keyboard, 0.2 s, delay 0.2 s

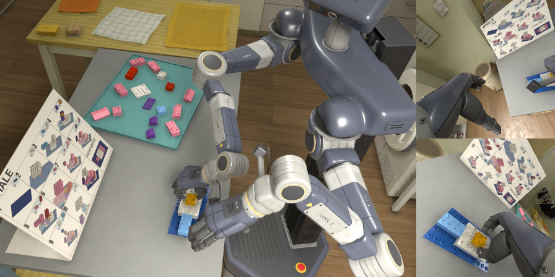R -7 974 639, 2 99 14, -98 0 19, 36, tips 13 20 124, 23 71 125, 5 71 125, -10 43 56, -22 42 51. L 64 753 401, 0 100 0, 99 0 13, 96, tips 15 12 123, 21 -106 124, 4 -106 125, -13 -107 122, -28 -104 102. Base. Camera 1034, 4 74 67, 100 -5 0

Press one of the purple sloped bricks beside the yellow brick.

R> a18 r6 w34 k1 e7 z7 ring 0 0 3 little 0 0 3
